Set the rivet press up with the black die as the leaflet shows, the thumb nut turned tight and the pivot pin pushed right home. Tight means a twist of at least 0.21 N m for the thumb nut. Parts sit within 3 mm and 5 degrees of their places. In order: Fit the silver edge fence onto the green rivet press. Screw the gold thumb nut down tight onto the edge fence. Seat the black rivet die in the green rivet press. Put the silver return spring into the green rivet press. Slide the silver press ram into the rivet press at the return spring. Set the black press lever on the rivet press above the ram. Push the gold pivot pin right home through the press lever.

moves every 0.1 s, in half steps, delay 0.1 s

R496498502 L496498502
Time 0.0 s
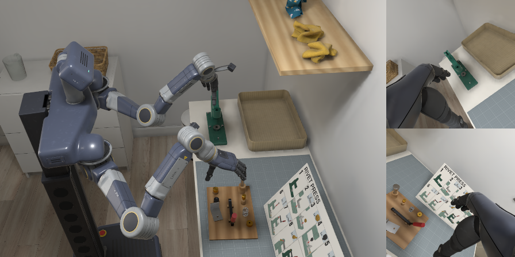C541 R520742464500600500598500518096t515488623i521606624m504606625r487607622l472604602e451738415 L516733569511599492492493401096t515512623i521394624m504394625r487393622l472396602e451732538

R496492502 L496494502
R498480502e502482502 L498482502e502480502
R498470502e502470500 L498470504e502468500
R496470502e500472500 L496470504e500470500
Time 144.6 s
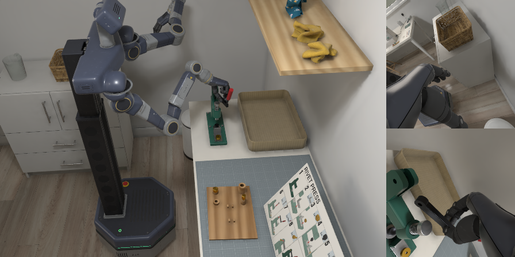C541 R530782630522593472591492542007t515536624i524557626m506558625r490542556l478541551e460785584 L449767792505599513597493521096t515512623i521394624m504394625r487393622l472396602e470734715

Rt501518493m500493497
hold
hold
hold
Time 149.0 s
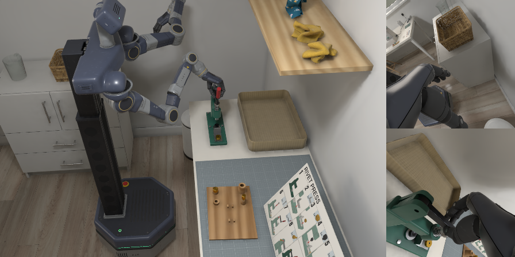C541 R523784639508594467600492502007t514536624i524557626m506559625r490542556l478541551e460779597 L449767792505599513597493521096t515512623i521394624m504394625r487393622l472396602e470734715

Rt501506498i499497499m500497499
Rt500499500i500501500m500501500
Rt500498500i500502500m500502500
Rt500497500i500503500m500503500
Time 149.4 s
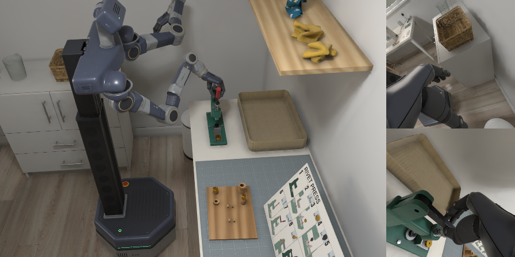C541 R522784640509594467600492502011t514534624i524559626m507560626r490542556l478541551e460779597 L449767792505599513597493521096t515512623i521394624m504394625r487393622l472396602e470734715

Rt500497500i500504500m500504500
Rt500491500i500510500m500509500r500500503l500499502
R498500496t501492500r500499504l501498505
Rr500497504l500499504
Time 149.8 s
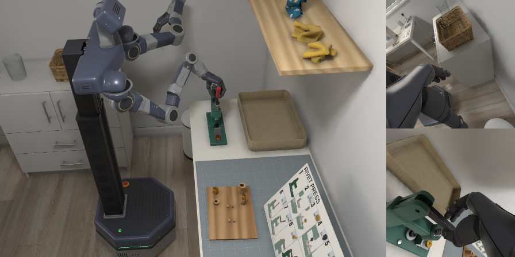C541 R522784640509594467600492502027t514526624i524568626m507568626r490542559l478540554e460779597 L449767792505599513597493521096t515512623i521394624m504394625r487393622l472396602e470734715

Rr500499505
R498498498r500499505l500500502
R496488502
R496474508
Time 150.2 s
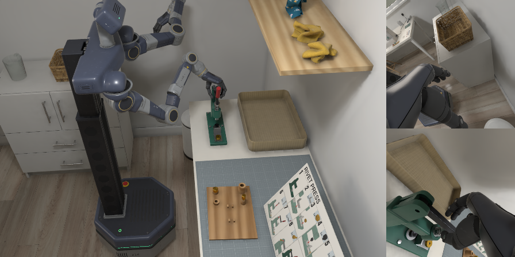C541 R522783640508594467600492502030t515524624i524570626m507570626r490540565l478540557e461779597 L449767792505599513597493521096t515512623i521394624m504394625r487393622l472396602e470734715

R495458510r500500501l500500502
R500446506
R529452492506500502500r500500501
R566466476510500503500l501500501
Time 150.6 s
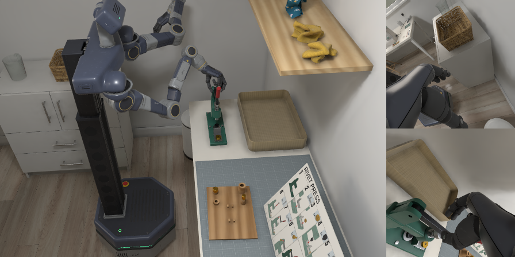C541 R525774641508595469600492502030t515524624i524570626m507570626r490540566l478540559e464773601 L449767792505599513597493521096t515512623i521394624m504394625r487393622l472396602e470734715

R587478455514500503500
R590488439514500503500l501499501
R579496423514502503500
R565502412514502503500
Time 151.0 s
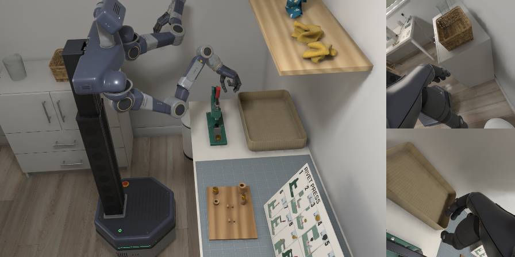C541 R544771629505597478600496501030t515524624i524570626m507570626r490540566l479539560e471768595 L449767792505599513597493521096t515512623i521394624m504394625r487393622l472396602e470734715

R550508403514502501500
R534514396512502501500
R519520393510502501500
R509522390508502500500
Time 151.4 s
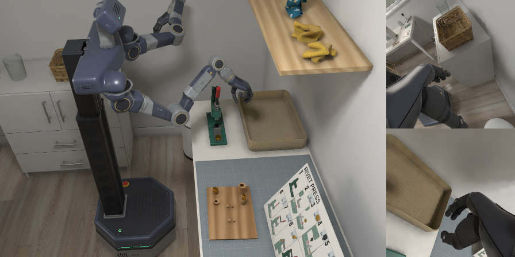C541 R552774608503599487600497499030t515524624i524570626m507570626r490540566l479539560e473773583 L449767792505599513597493521096t515512623i521394624m504394625r487393622l472396602e470734715

R499524390506502500500
R495524391506502500500
R490526393506502500500
R488528393506502500500
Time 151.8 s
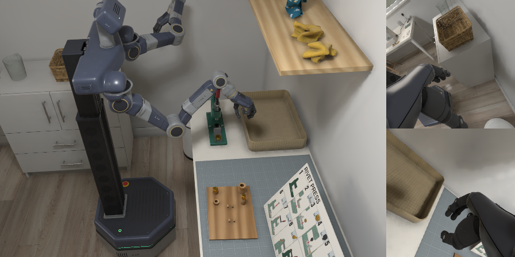C541 R552780584503600492600497498030t515524624i524570626m507570626r490540566l479539560e469781573 L449767792505599513597493521096t515512623i521394624m504394625r487393622l472396602e470734715

R486530393504502500500
R484530393504502500500
R484532395504500500500
R486534395504500502500
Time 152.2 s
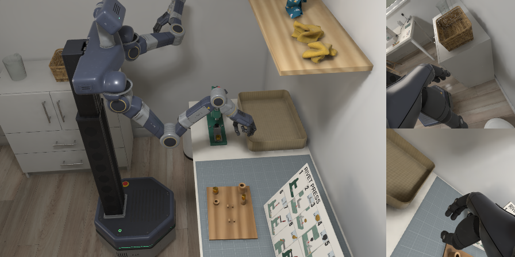C541 R549787561502600495600498497030t515524624i524570626m507570626r490540566l479539560e464787564 L449767792505599513597493521096t515512623i521394624m504394625r487393622l472396602e470734715

R486534395504500502500
R488536395504500500500
R490538395
R490540397502498500500
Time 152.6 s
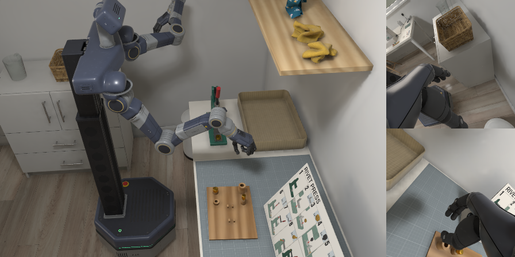C541 R547795538501600498600499497030t515524624i524570626m507570626r490540566l479539560e460789556 L449767792505599513597493521096t515512623i521394624m504394625r487393622l472396602e470734715

R492542399
R494544399502498500500
R496544406502498502500
R497542416502498502500
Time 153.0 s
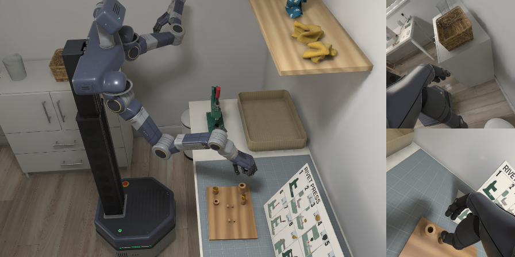C541 R546805517500600500600500499030t515524624i524570626m507570626r490540566l479539560e460788548 L449767792505599513597493521096t515512623i521394624m504394625r487393622l472396602e470734715

R498536438500498500500
R498530460500498500500
R499520478
R498506492
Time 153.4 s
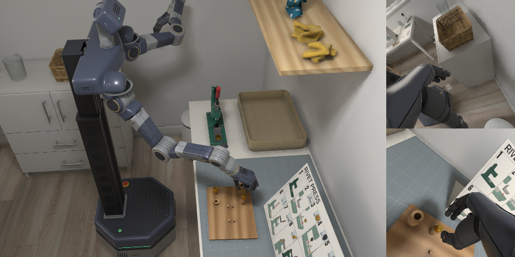C541 R546812507499600500600501500030t515524624i524570626m507570626r490540566l479539560e460786544 L449767792505599513597493521096t515512623i521394624m504394625r487393622l472396602e470734715

hold
hold
hold
hold
hold
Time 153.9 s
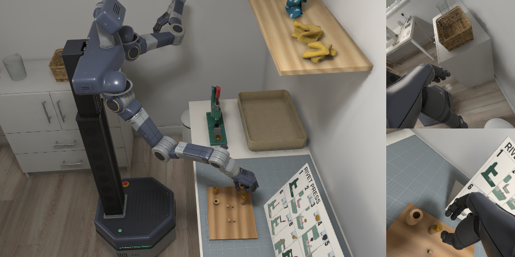C541 R546812507499600500600501500030t515524624i524570626m507570626r490540566l479539560e460786544 L449767792505599513597493521096t515512623i521394624m504394625r487393622l472396602e470734715

R498500500
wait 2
R498518500
R498534500
R496538500
R496534498500498498500
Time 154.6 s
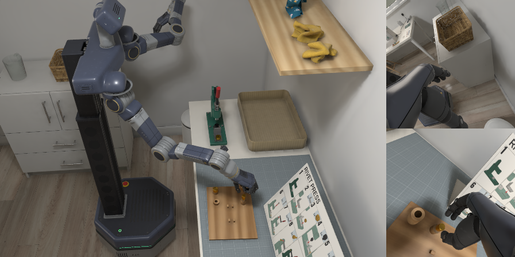C541 R546817507499600500600501500030t515524624i524570626m507570626r490540566l479539560e459787545 L449767792505599513597493521096t515512623i521394624m504394625r487393622l472396602e470734715

R498530498
R498524498
R498514500
R498504500
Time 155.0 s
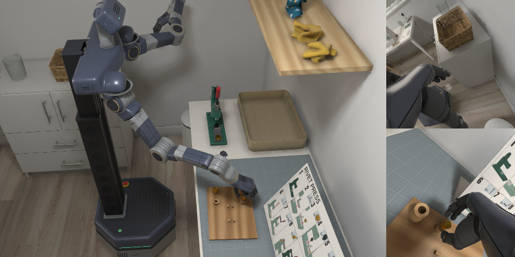C541 R546823507500600500600500501030t515524624i524570626m507570626r490540566l479539560e458788546 L449767792505599513597493521096t515512623i521394624m504394625r487393622l472396602e470734715

hold
hold
Rt500504500i500495500m500495500
Rt500505500i500494500m500494500
Rt500505500i500494500m500494500
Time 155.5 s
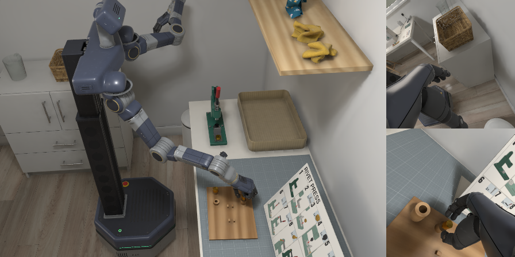C541 R546823507500600500600500501026t515526624i524567626m507567626r490540566l479539560e457789546 L449767792505599513597493521096t515512623i521394624m504394625r487393622l472396602e470734715

Rt500504500i500493500m500494500
Rt500504500i500494500m500494500
Rt500504500i500493500m500494500
Rt500505500i500493499
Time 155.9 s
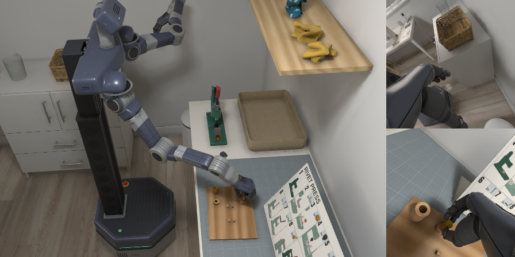C541 R546823507500600500600500501014t515531625i524559626m507560626r490540566l479539560e457789546 L449767792505599513597493521096t515512623i521394624m504394625r487393622l472396602e470734715

Rt500499500i500493499m500499499
Rt501508497i499496498m499495497r500500499l500500499
Rt502516494i498495497m499492496r500500497l500500497
Rt502518495i498496498l501500497
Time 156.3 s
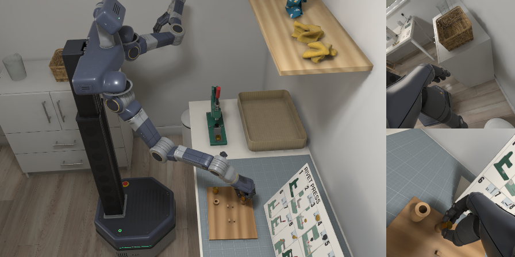C541 R546823507500600500600500501010t515531624i524555625m506558625r490540566l479539559e457789546 L449767792505599513597493521096t515512623i521394624m504394625r487393622l472396602e470734715

Rt501515496i498494498r500500497
Rt501514496r500500497l501501497
Rr500500497
Rr500500497l500500498
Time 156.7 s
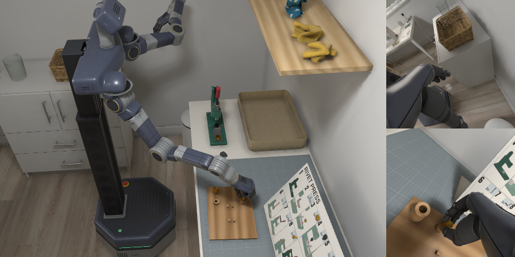C541 R546823507500600500600500501009t515533624i524556626m506558626r490540562l479539555e457789546 L449767792505599513597493521096t515512623i521394624m504394625r487393622l472396602e470734715

R498496500r500500497l500500498
R498478500
R498460500
R496448504500500498500t500513496r500501498l500501498
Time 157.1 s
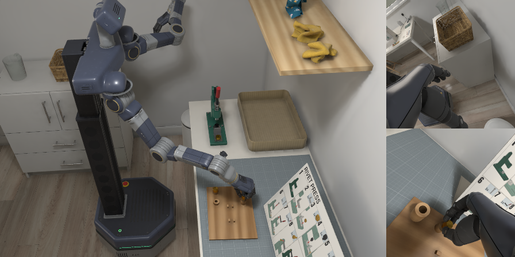C541 R546820507500600500600500501009t515533624i524556626m506558626r490539559l479540553e458788545 L449767792505599513597493521096t515512623i521394624m504394625r487393622l472396602e470734715

R491446513500502494500
R479448541497502486500
R466454568495502478500r499502499l500501499
R459460586496502474500t501514495i498493497m500491496
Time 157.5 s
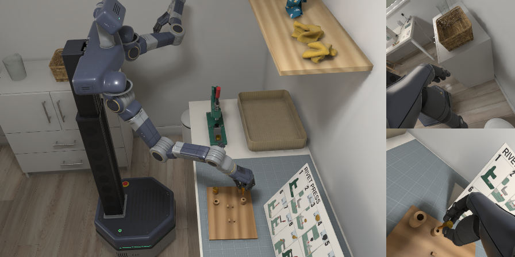C541 R543809513508600498600492500009t515533624i524556626m506558626r491540557l479541551e452793551 L449767791505599513597493521096t515512623i521394624m504394625r487393622l472396602e470734715

R458466592496504472500t501516495i498492497
R458472594496504474500t501519494i498491497m500490496r500502499
R456474592496502474500t501520493m499489495
R456476592496500472500i498491496
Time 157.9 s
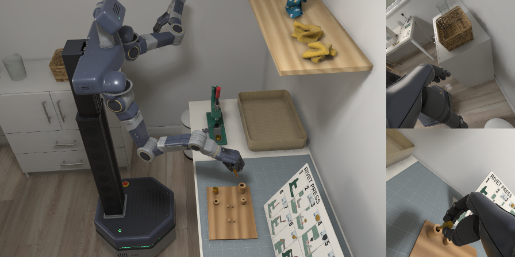C541 R535801534529596494596471498009t515533624i524556626m506559626r490543556l478541551e433802561 L449767792505599513597493521096t515512623i521394624m504394625r487393622l472396602e470734715

R458478594498500472500t501519493
R458478592498500474500
R456480592498500474500
R456482592500500472500t501516495i499492498m500490496
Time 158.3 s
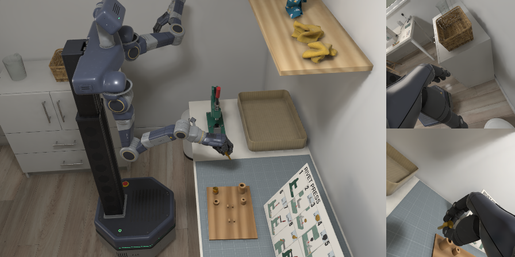C541 R527796554548587490588452499008t515534624i523556625m505558626r490543556l478541551e410804564 L449767792505599513597493521096t515512623i521394624m504394625r487393622l472396602e470734715

R458482592500498472500t501514496i499493498m501491496
R458482592500498472500t501513496i499494498
R460482590500498472500
R463482586500496474500m499492496
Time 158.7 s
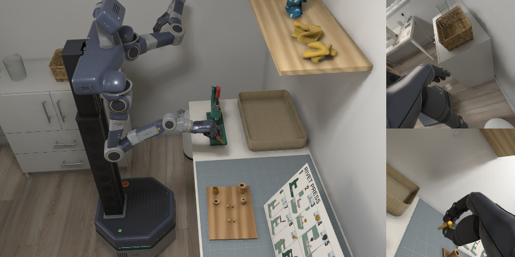C541 R518792575566575490575434500009t515533624i524555625m507559626r490543556l478541551e394800561 L449767792505599513597493521096t515512623i521394624m504394625r487393622l472396602e470734715

R463484584502496474500t501517494i498493497m499490495e464488502
R463486584502496474500t501518494e472490500
R463484586502496472500t502519493i498492497m499489495
R462482590502496470500t502520493
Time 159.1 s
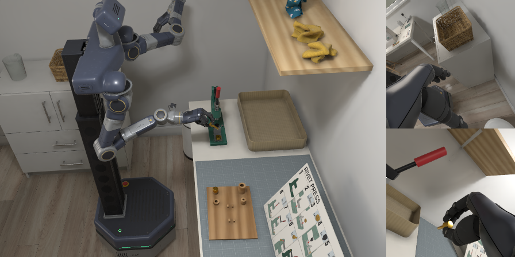C541 R511788595579561493561421502009t514533624i524555625m506558626r490543556l478541551e388798559 L449767792505599513597493521096t515512623i521394624m504394625r487393622l472396602e470734715

R462482592502494470500
R464482592502494470500t502519493
R464482592504494468500
R464482594504494468500
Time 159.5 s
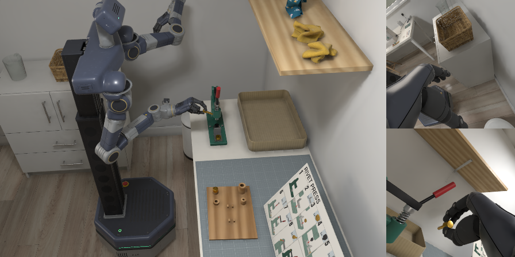C541 R503783616591541497541409503008t515534624i524555625m506558626r490543556l478541551e398801556 L449767792505599513597493521096t515512623i521394624m504394625r487393622l472396602e470734715

R468484594504496470500
R472488594502496470500
R476492597502494470500
R486498591504494472500
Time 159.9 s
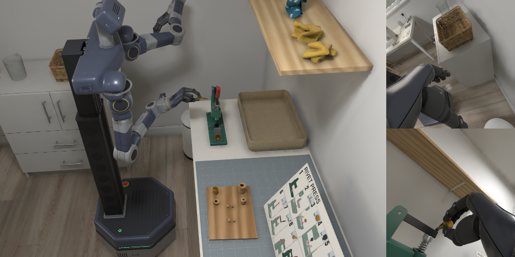C541 R497780638598519502518402502008t515534624i524555625m506559626r490543556l478541551e423803562 L449767792505599513597493521096t515512623i521394624m504394625r487393622l472396602e470734715

R497504580504496474500
R506510558503498480500
R516516535501498488500
R515512515
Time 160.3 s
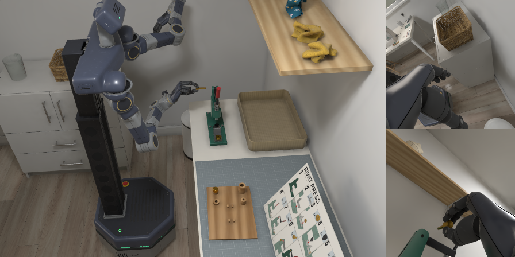C541 R497780654600501504501400500008t515534624i524555625m506559626r490543556l478541551e439799574 L449767792505599513597493521096t515512623i521394624m504394625r487393622l472396602e470734715

R506504502
hold
hold
R498502500
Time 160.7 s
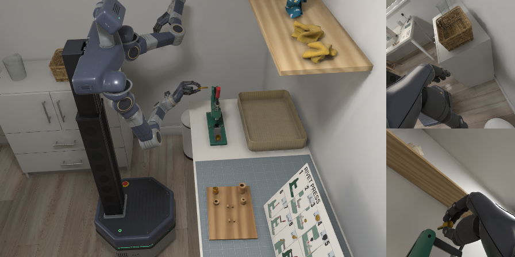C541 R499782655600500505500400500008t515534624i524555625m506559626r490543556l478541551e440799575 L449767792505599513597493521096t515512623i521394624m504394625r487393622l472396602e470734715

R504512504500500496500
R510520507500500494500
R514522507500500494500
R514518505
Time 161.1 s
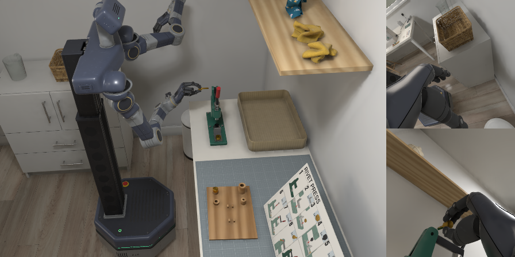C541 R500785657600497505497400500008t515534624i524555625m506559626r490543556l478541551e442797578 L449767792505599513597493521096t515512623i521394624m504394625r487393622l472396602e470734715

R510510503
R508502500
R504500498500502500500
hold
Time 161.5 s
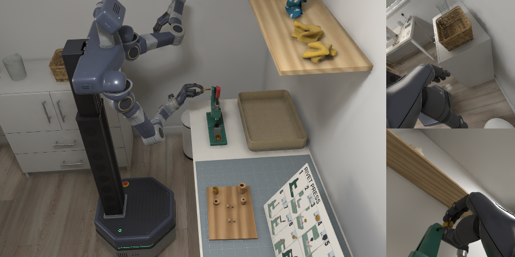C541 R503787658600496505496400500008t515534624i524555625m506559626r490543556l478541551e443797580 L449767792505599513597493521096t515512623i521394624m504394625r487393622l472396602e470734715

hold
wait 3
R496498496
hold
hold
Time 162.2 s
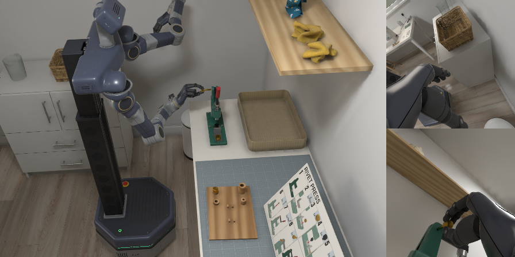C541 R503787658600496504496400500008t515534624i524555625m506559626r490543556l478541551e443797580 L449767792505599513597493521096t515512623i521394624m504394625r487393622l472396602e470734715

hold
R502498498
R506498498
R508498498
R510498499
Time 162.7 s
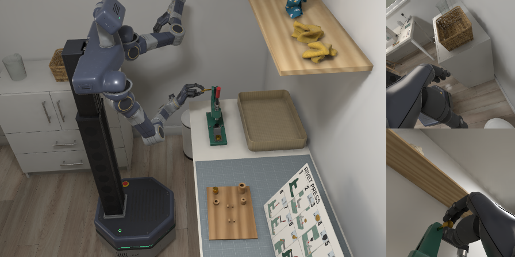C541 R504787658600496504496400500008t515534624i524555625m506559626r490543556l478541551e444796580 L449767792505599513597493521096t515512623i521394624m504394625r487393622l472396602e470734715

R510498497
R510498497
R510498499
R508498498
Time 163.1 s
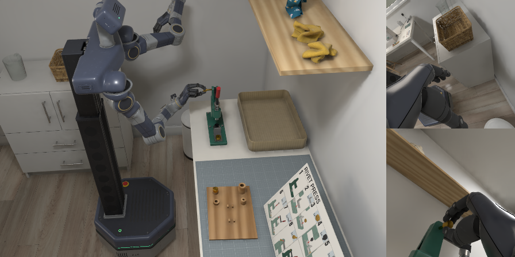C541 R507787658600496504496400500008t515534624i524555625m506559626r490543556l478541551e445796580 L449767792505599513597493521096t515512623i521394624m504394625r487393622l472396602e470734715

R508498498t501518493i498491496m500488494
R510498499
R510498499
R508498498
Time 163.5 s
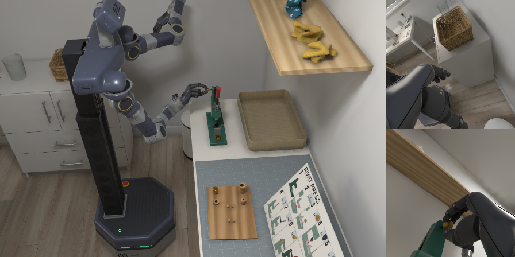C541 R509787658600496504496400500008t514533624i524554625m506558626r490543556l478541551e446795581 L449767792505599513597493521096t515512623i521394624m504394625r487393622l472396602e470734715

R508498498
R510498499
R510498499
R508498498
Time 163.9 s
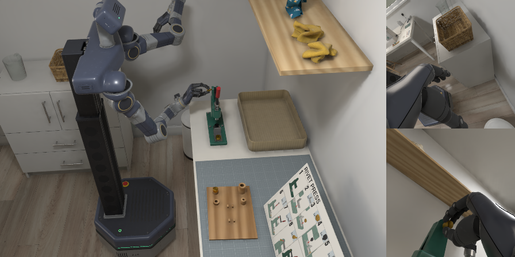C541 R512787658600496504496400500008t514533624i524554625m506558625r490543556l478541551e447795582 L449767792505599513597493521096t515512623i521394624m504394625r487393622l472396602e470734715

R508498496
R510498497
R510498499
R498498498
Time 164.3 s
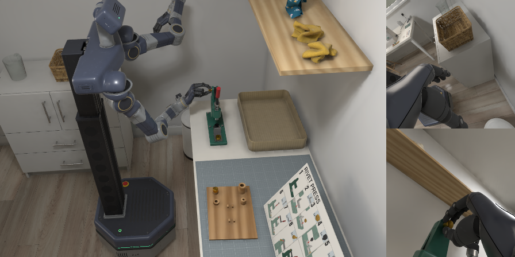C541 R513787658600496504496400500008t514533624i524554625m506558625r490543556l478541551e447794582 L449767792505599513597493521096t515512623i521394624m504394625r487393622l472396602e470734715

hold
hold
hold
hold
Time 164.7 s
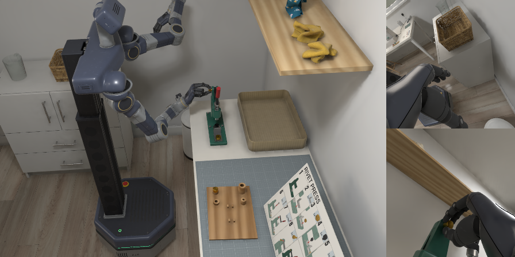C541 R513787658600496504496400500008t514533624i524554625m506558625r490543556l478541551e447794582 L449767792505599513597493521096t515512623i521394624m504394625r487393622l472396602e470734715

hold
Rt502517495i498494498m500490496
Rt501507498i499498499m500496498
Rt500499500i500501500m500501500
R500500496t500498500i500502500m500502500
